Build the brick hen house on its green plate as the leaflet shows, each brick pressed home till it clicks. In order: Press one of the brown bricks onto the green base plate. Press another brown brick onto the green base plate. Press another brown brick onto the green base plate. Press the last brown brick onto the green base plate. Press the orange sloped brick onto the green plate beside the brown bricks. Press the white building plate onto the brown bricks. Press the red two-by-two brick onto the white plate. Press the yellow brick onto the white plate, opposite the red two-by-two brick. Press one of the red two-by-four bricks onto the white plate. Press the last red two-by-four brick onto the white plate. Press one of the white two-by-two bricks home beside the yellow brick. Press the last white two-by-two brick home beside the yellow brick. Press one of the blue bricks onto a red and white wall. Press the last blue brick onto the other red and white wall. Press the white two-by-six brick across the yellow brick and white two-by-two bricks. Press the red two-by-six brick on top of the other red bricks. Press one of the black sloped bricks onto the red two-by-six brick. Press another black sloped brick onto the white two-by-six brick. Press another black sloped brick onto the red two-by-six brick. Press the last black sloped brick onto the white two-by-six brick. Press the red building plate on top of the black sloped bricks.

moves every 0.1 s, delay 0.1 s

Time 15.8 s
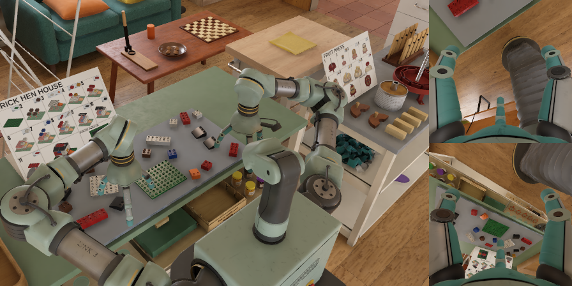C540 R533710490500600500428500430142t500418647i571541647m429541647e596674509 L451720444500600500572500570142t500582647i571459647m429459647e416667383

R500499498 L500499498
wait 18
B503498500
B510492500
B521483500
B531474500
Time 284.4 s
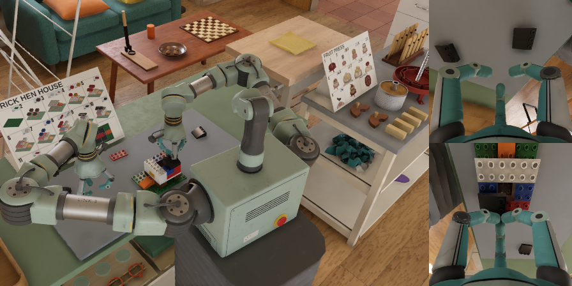C540 R475754528498600496477503597004t500491633i509505633m491505632e538682561 L415753480500600500598500518032t500524633i521488633m479488632e397691412

hold
Rt500505497i493497496m507497495
Rt500499500i499500500m501500500
R502498499t500498500i501501500m499501500
R502496499t500497500i503502500m497502500
R502491499t500496500i504502500m496502500
R501486499t500496500i503501500
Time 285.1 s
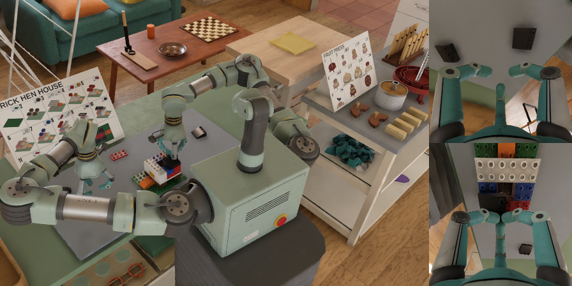C540 R475753528498600496477503597006t500489633i510506633m490506632e538682561 L415753480500600500598500518032t500524633i521488633m479488632e397691412

R503486495
R505488489
R506491484
R506491484
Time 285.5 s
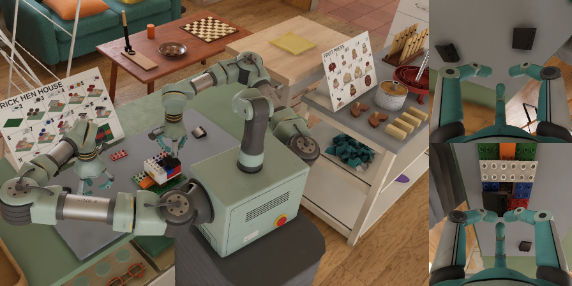C540 R476749526498600496477503597013t500486633i513507633m487507633e538679560 L415753480500600500598500518032t500524633i521488633m479488632e397691412

R505494489
hold
hold
R501499500
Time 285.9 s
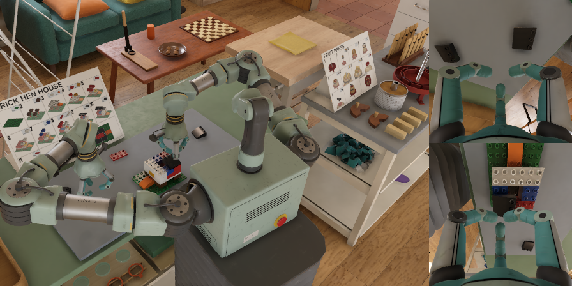C540 R477747522498600497477503597013t500485633i513507633m487507633e538678560 L415753480500600500598500518032t500524633i521488633m479488632e397691412

hold
hold
hold
Rt500510506i491495501m508495501
Rt500512503
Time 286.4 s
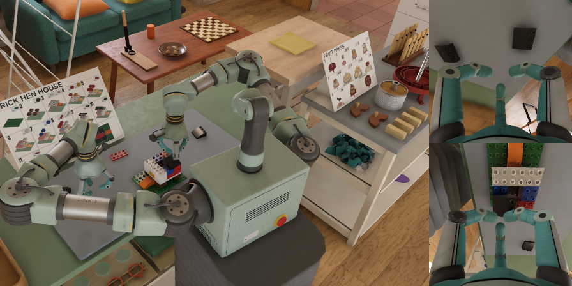C540 R477748522498600496477503597013t500485633i513507633m487507633e538678560 L415753480500600500598500518032t500524633i521488633m479488632e397691412

Rt500514501i491495501m509495501
Rt500514496i491495500m509495500
Rt500513496i492495500m509495500
Rt500511496i492494500m508495500
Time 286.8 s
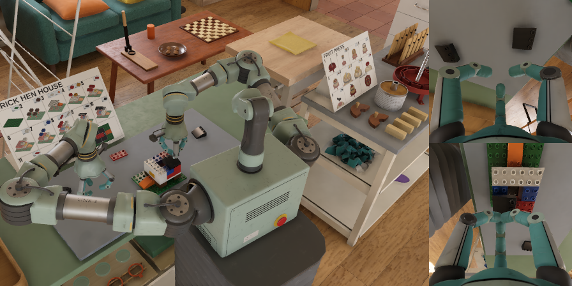C540 R477748522498600496477503597000t500495639i507505637m493505637e538678560 L415753480500600500598500518032t500524633i521488633m479488632e397691412

Rt500510495i492494500m508494500
Rt500510495
hold
Rt500508496
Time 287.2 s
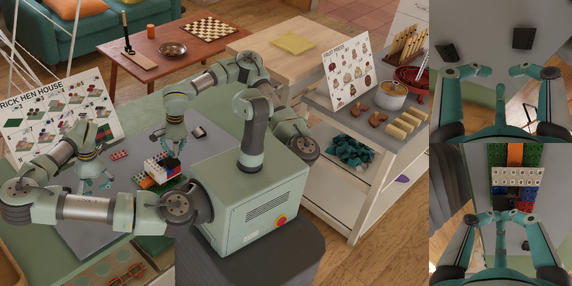C540 R477748522498600496477503597000t500495643i506505643m494505642e538678560 L415753480500600500598500518032t500524633i521488633m479488632e397691412

Rt500508496
Rt500508496
hold
R502500499
R501507499
R501515499
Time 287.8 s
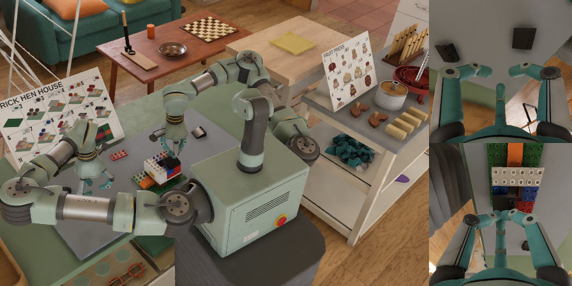C540 R477748522498600496477503597000t500494645i506504644m494504643e538678560 L415753480500600500598500518032t500524633i521488633m479488632e397691412

R501519499
R502517499
R502514499i491494494
R502515500i486491491m512493493
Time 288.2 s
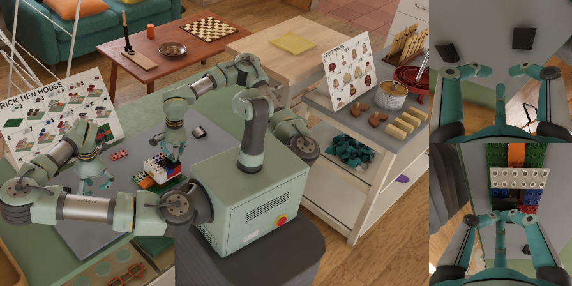C540 R476752522497600497477503597000t500494645i505504643m493504643e537681560 L415753480500600500598500518032t500524633i521488633m479488632e397691412

R501515500i486490491m514492492
R501514501
R501514501499500499500m512494494
R501513501
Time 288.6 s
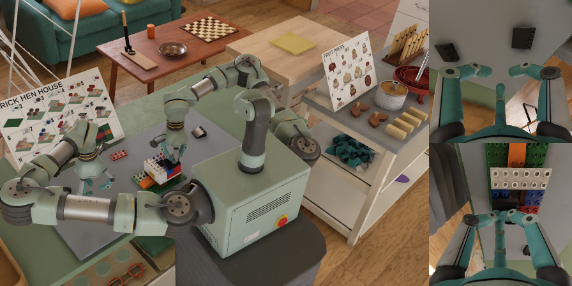C540 R477754522497600497477502597000t500493645i505502642m494502642e537682561 L415752480500600501598500518032t500524633i521488633m479488632e397691413

R502509500t500514492
R502505500t500516491
R502501500
R502497499m510496495
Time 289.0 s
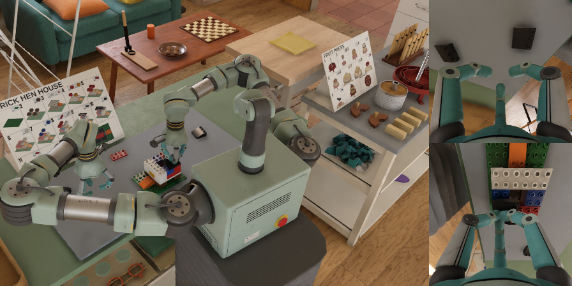C540 R477754521497600496477503597000t500493645i505502642m494502642e537682561 L415753480500600500598500518032t500524633i521488633m479488632e397691413

R502492500i487492491
R501487501
R501485501
R501486500
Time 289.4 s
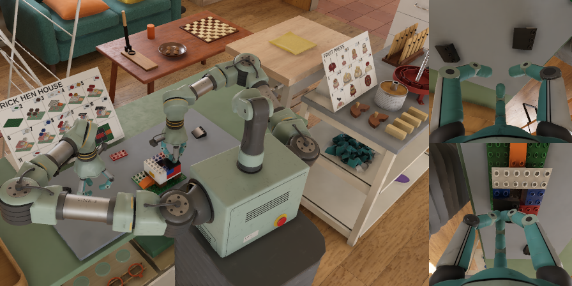C540 R477751522498600496477503597000t500494645i505503643m494503643e537679560 L415753481500600500598500518032t500524633i521488633m479488632e397691412

hold
hold
hold
hold
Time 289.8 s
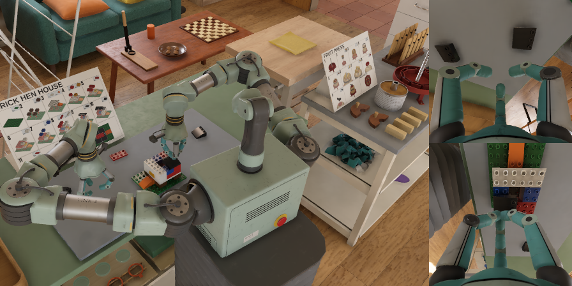C540 R477749522498600496477503597000t500494645i505503643m494503643e538678560 L415753480500600500598500518032t500524633i521488633m479488632e397691412

hold
R504495503500504500500t500505492i497497492m500500493 L509497500t500496500i497502500m503502500
R506492507500509500500t500482488i516509490m483510492 L517497500i496503500m504502500
R512489517500516500500t500485488i517510491 L530501501t500496500i496503500m504502500
R519489527501522500500t500484494i514508494m488507494 L538509501t500496500i496503500m504502500
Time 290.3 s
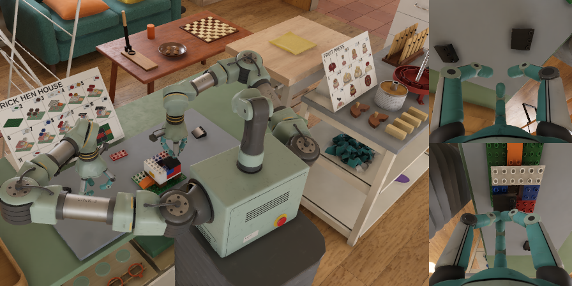C540 R477748523498600496481503598002t500492640i507504638m491505639e539678560 L417752480500600500598500518027t500521633i519489633m481489632e397691413

R527490540501528500500i507504498 L542519502m503502500
R532492549501532499500t500497499 L539527502500501500500t500500499i497501499m502501499
R535494555500535499500t500499499 L529529501t500495496i492504495m508504495
R536496557500535499500 L518526500t500499499i497501499m503501499
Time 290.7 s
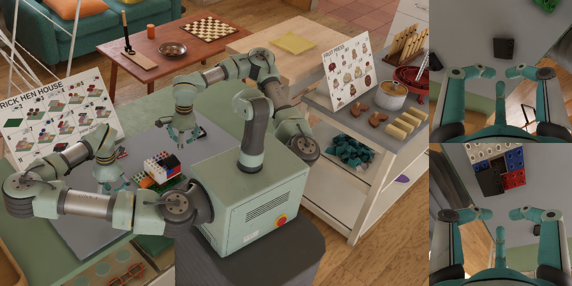C540 R485744535497600498511503599032t500476634i521512632m479512633e550676564 L430758481500600500598500518019t500518633i515492632m485491632e396693420

R537498557501535499500 L508518499t500495498i494504496m506504496
R537499557501534499500 L504511499t500501502i504498503m497499503
R537500557501535499500 L502504499t500501502
R537501558500535499500
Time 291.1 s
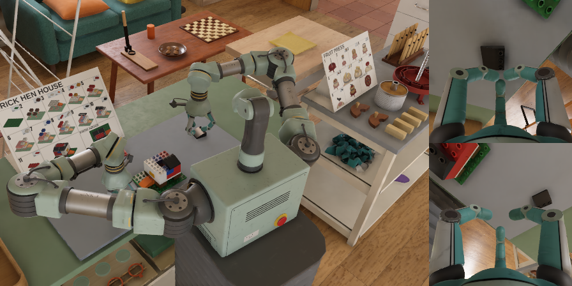C540 R497744555497600499551502586032t500476633i521513632m479512633e567678568 L434766481500600500598500518009t500514631i510495630m490494629e396698423

R537502558500535499500
R537504558500534499500
R537506557501534499500
R536508555501534499500
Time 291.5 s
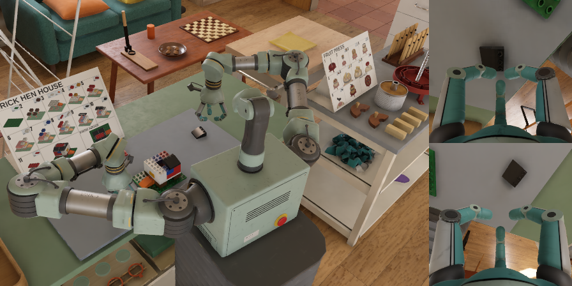C540 R511745578498600499585502553032t500476633i521513632m479512633e583681569 L435766481500600500598500518016t500516632i514492633m486492632e396698423

R532510550500533499500
R527511543500529499500
R520512531500523499500
R514511520501517499500
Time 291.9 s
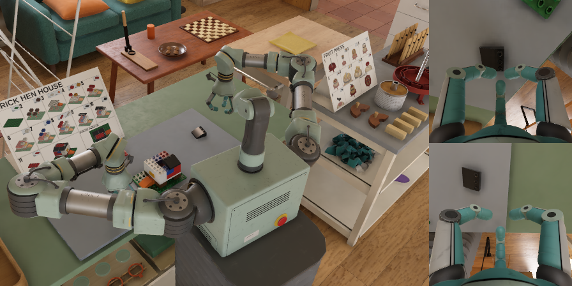C540 R521748594499600499598501521032t500476633i521513632m479512633e587684570 L435766481500600500598500518016t500516632i514492633m486492632e396698423

R507509510501511499500
R504506504501507500500
R501502501500503500500
hold
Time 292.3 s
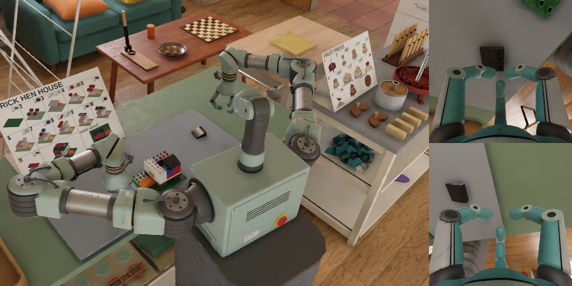C540 R524752600500600500600500503032t500476633i521513632m479512633e588687570 L435766481500600500598500518016t500516632i514492633m486492632e396698423

hold
hold
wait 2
R500499498
hold
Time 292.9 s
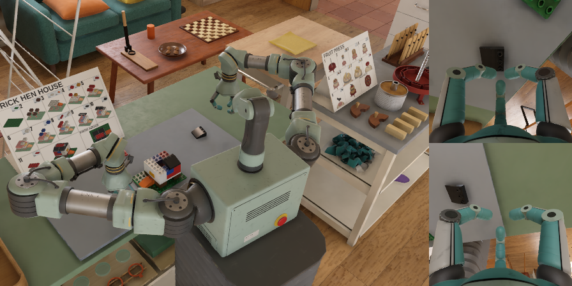C540 R524752600500600500600500503032t500476633i521513632m479512633e588687570 L435766481500600500598500518016t500516632i514492633m486492632e396698423

R500499498
hold
hold
L500506499
L499512499
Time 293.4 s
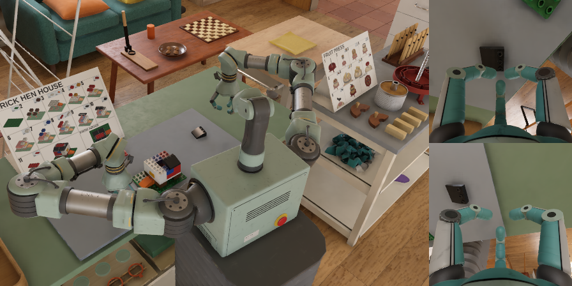C540 R524753600500600500600500503032t500476633i521513632m479512633e588687570 L435766481500600500598500518016t500516632i514492633m486492632e396698423

L499516498
L500513498
L500508499500499500500
L500504500
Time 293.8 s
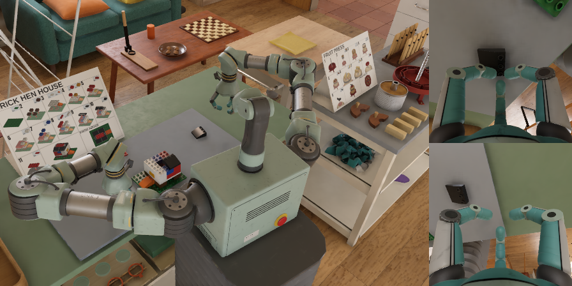C540 R524753600500600500600500503032t500476633i521513632m479512633e588687570 L434771481500600500598500518016t500516632i514492633m486492632e396701423

hold
L501500499
hold
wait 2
Lt500496500i496502500m504502500
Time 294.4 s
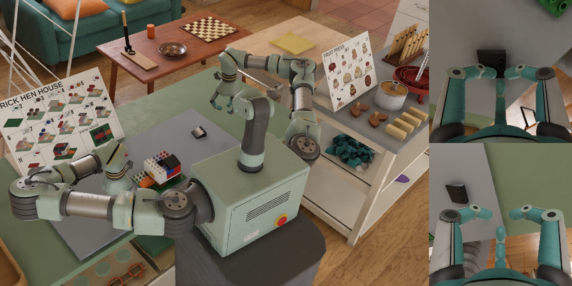C540 R524753600500600500600500503032t500476633i521513632m479512633e588687570 L434772481500600500598500518016t500516632i514492633m486492632e396701424

Lt500495500
Lt500495500i495502500m504502500
Lt500495500i495503500m504502500
Lt500496500i495503500m504502500
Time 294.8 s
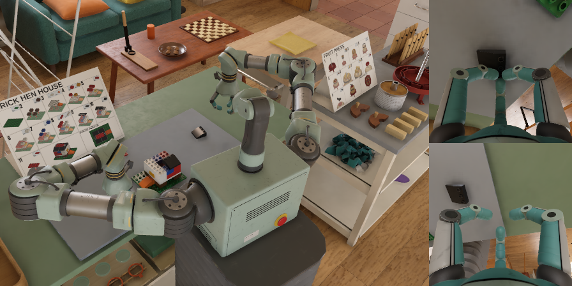C540 R524753600500600500600500503032t500476633i521513632m479512633e588687570 L434772481500600500598500518007t500511633i510494633m490494633e396701424

Lt500498500i495503500m504503500
L501499499t500498498i497502497m503502497
Lt500497497i495503495m505503495
hold
hold
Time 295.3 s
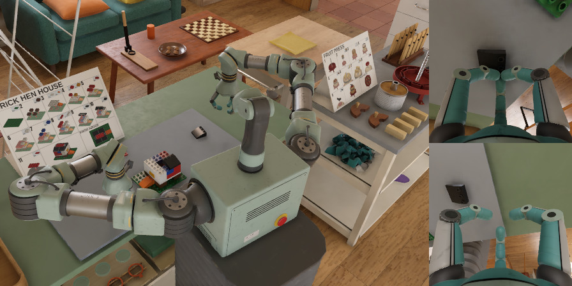C540 R524753600500600500600500503032t500476633i521513632m479512633e588687570 L434772481500600500598500518004t500510632i508495633m491495633e396701424

Lt500496497i494504495m506503495
Lt500495497
Li493505495m507504495
L501498499t500494496i492505494m508504494
L501495499
L501488499500499500500i491506493m509505493
L501480500500497500500t500493495i490506492m510506492
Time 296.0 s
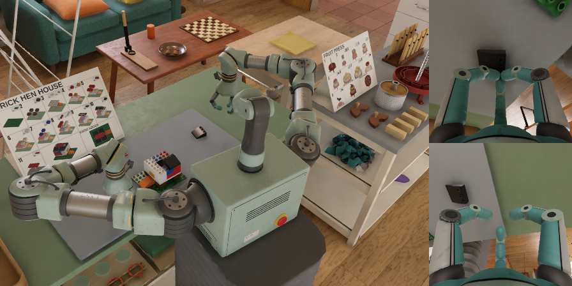C540 R524753600500600500600500503032t500476633i521513632m479512633e588687570 L434771481500600500598500519004t500510632i508495633m491495632e396701424

L503469503500490500500
L506462506500481500500t500492494i489507491m511506491
L510459511500471500500i488507490m512507490
L514462515500465500500
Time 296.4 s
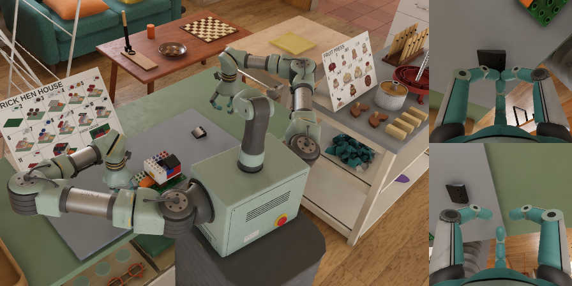C540 R524753600500600500600500503032t500476633i521513632m479512633e588687570 L435761482500600500595500532004t500510632i508495633m491495632e396697424

L516468519500461500500
L518474520500460500500
L518479521500460500500
L519483521500460500500
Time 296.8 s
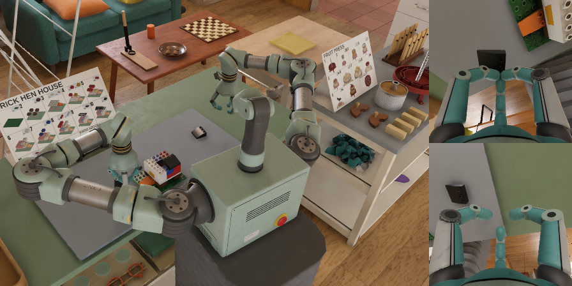C540 R524753600500600500600500503032t500476633i521513632m479512633e588687570 L441750489500600500570500571004t500510632i508495633m491495632e397692432

L519486521500460500500
L519488521500460500500
L519490521500460500500
L519491521500460500500
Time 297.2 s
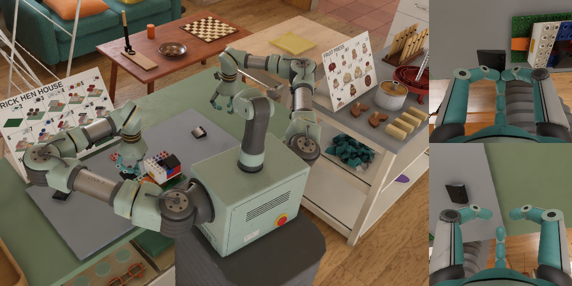C540 R524753600500600500600500503032t500476633i521513632m479512633e588687570 L448745498500600500523500597004t500510632i508495633m491495632e401692447

L519493521500460500500
L519494521500459500500
L518496521500459500500
L518496521501460500500t500491493i488508490
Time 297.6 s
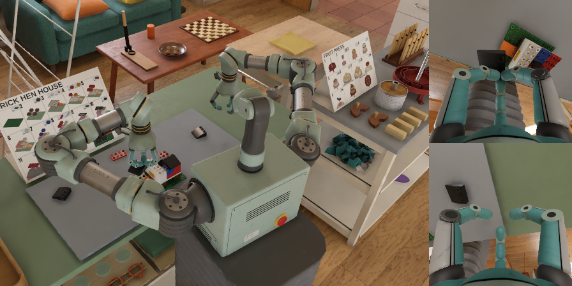C540 R524753600500600500600500503032t500476633i521513632m479512633e588687570 L454743506500600500475500597004t500510632i508495633m491495632e405693457

L518498521500460500500
L518499521500460500500
L518501520500460500500
L517503519501460500500
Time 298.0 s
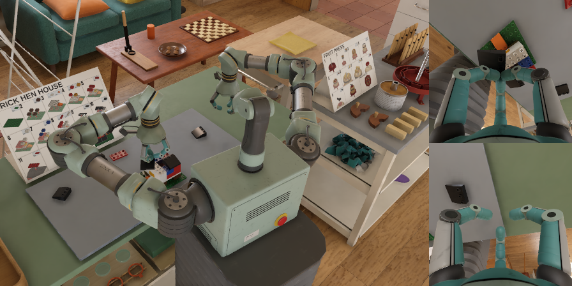C540 R524753600500600500600500503032t500476633i521513632m479512633e588687570 L460743513500600499437501578004t500510632i508495633m491495632e408695465

L515505516501463500500
L513506513500467500500
L509507509500474500500
L506506506500480500500
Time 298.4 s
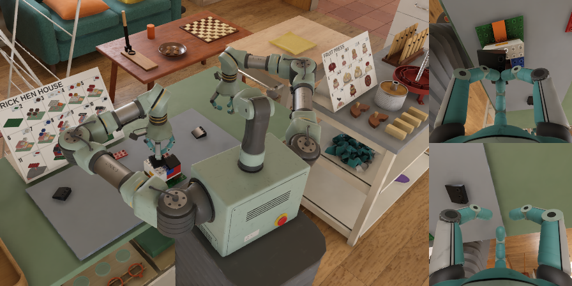C540 R524753600500600500600500503032t500476633i521513632m479512633e588687570 L465745519500600500410500544004t500510632i508495633m491495632e413699473

L503505502500488500500
L501503500500493500500
hold
hold
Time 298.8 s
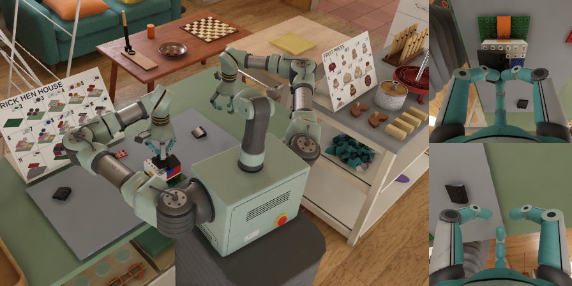C540 R524753600500600500600500503032t500476633i521513632m479512633e588687570 L466747520500600500405500530004t500510632i508495633m491495632e414702475

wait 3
L499499498
hold
hold
L499499498
hold
hold
L499500497500498502500
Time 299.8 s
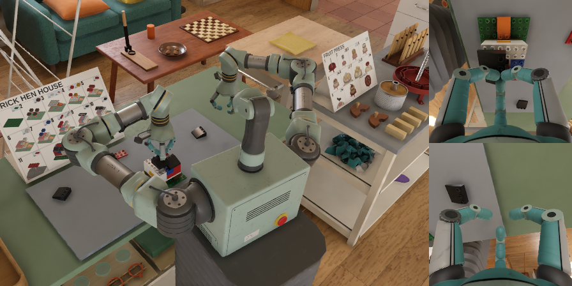C540 R524753600500600500600500503032t500476633i521513632m479512633e588687570 L466748520500600500405500530004t500510632i508495633m491495632e414702475

L498502496500498503500
L498505496499498503500
L499507497
L500509498
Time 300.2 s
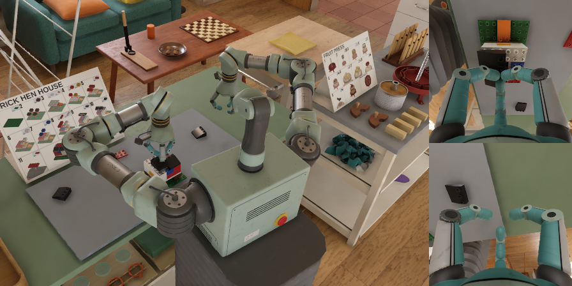C540 R524753600500600500600500503032t500476633i521513632m479512633e588687570 L465749519497600499404498528004t500510632i508495633m491495632e414702475

L500509499
L500508499
L500505499
hold
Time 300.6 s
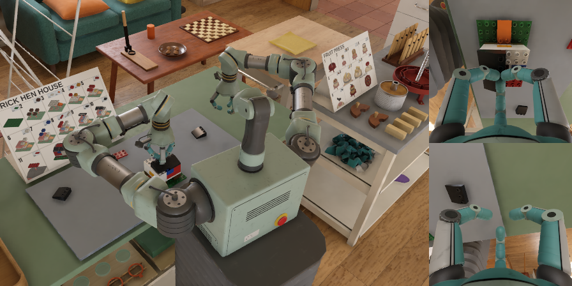C540 R524753600500600500600500503032t500476633i521513632m479512633e588687570 L465752519497600498404498528004t500510632i508495633m491495632e414704475

L500500498
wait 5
L501499499
L501499500
L501500500
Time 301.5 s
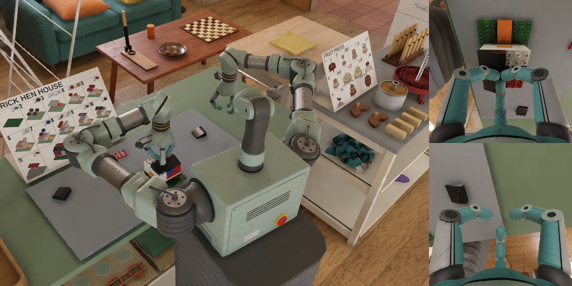C540 R524753600500600500600500503032t500476633i521513632m479512633e588687570 L465753519497600498404498528004t500510632i508495633m491495632e414705475

hold
L500501499
L500501499
hold
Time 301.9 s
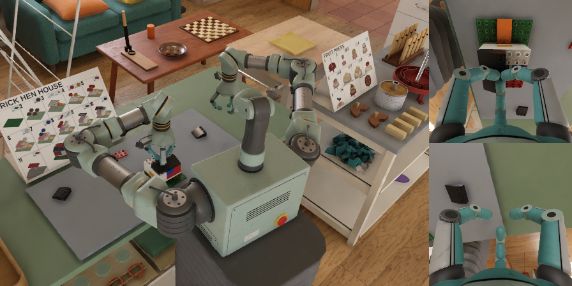C540 R524753600500600500600500503032t500476633i521513632m479512633e588687570 L465753520497600498404498528004t500510632i508495633m491495632e415705475

L500500499
hold
hold
Lt500495497i494504496m506504496
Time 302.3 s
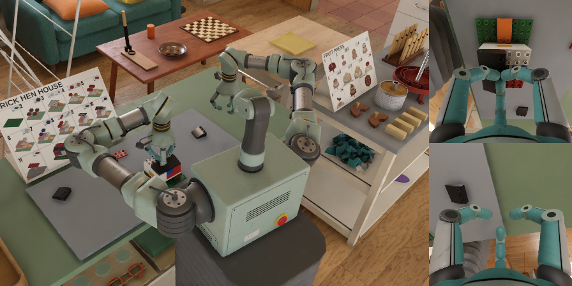C540 R524753600500600500600500503032t500476633i521513632m479512633e588687570 L466754520497600498404498528004t500510632i508495633m491495632e415705475

Lt500500501i499500500m501500500
L500498498t500502500i501499500m499499500
L500496498t500503500i503498500m497498500
L500491498t500505500i504498500m496498500
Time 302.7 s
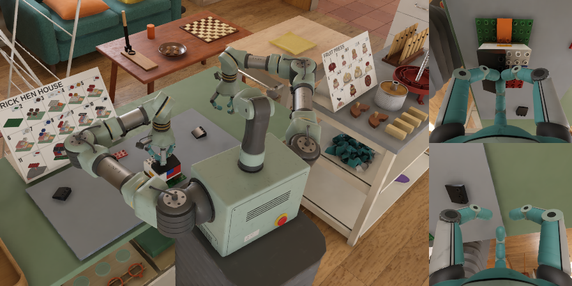C540 R524753600500600500600500503032t500476633i521513632m479512633e588687570 L466754520497600498404498528005t500511633i509495633m491495633e415705475

L500486497t500503500
L501486492
L503488486
L504491481
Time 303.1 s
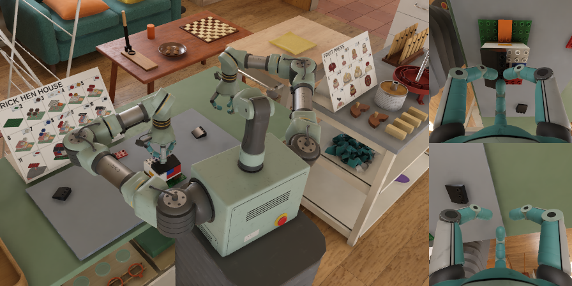C540 R524753600500600500600500503032t500476633i521513632m479512633e588687570 L466749518497600499404498528013t500514633i512493633m487493633e414702475

L504492481
L503494486
hold
hold
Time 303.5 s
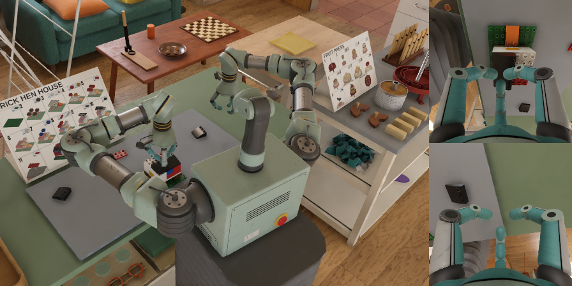C540 R524753600500600500600500503032t500476633i521513632m479512633e588687570 L467747513497600499404498528013t500514633i512493633m487493633e413702474

hold
Lt500496504i492505501m509504501
Lt500488503
Lt500487502i492505501m509505501
Lt500484498i491505501m508505501
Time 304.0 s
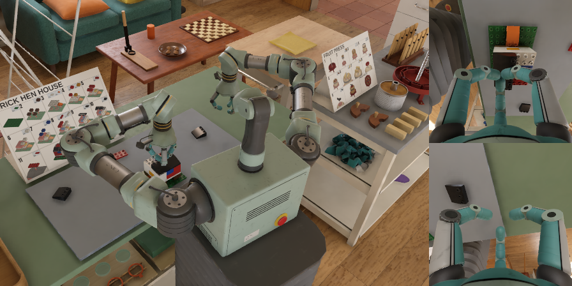C540 R524753600500600500600500503032t500476633i521513632m479512633e588687570 L467747513497600498404498528000t500507637i507496636m493496635e413702474

Lt500487497m508505500
Li492506500m508506500
Lt500490495i492506499m508507499
Lt500490495
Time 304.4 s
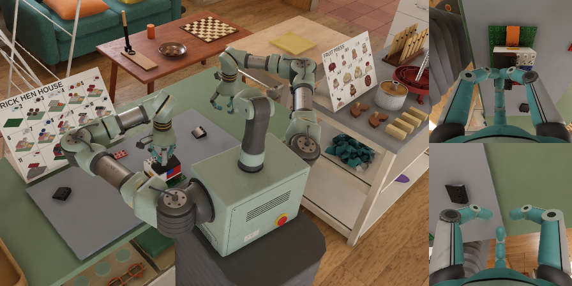C540 R524753600500600500600500503032t500476633i521513632m479512633e588687570 L467747513497600498404498528000t500504642i506495641m494495641e413702474

Lt500490495
Lt500492496m508506496
Lt500493497
hold
hold
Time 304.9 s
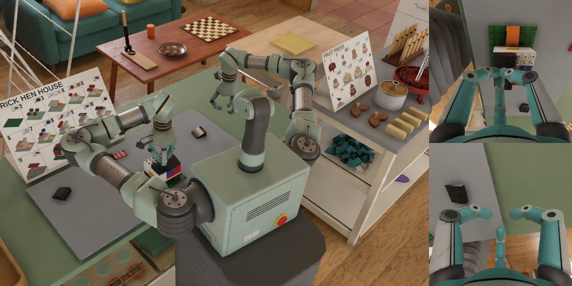C540 R524753600500600500600500503032t500476633i521513632m479512633e588687570 L467747513497600498404498528000t500505644i506495643m494495644e413702474

L500507498
L500516498
L499520498
L499518499
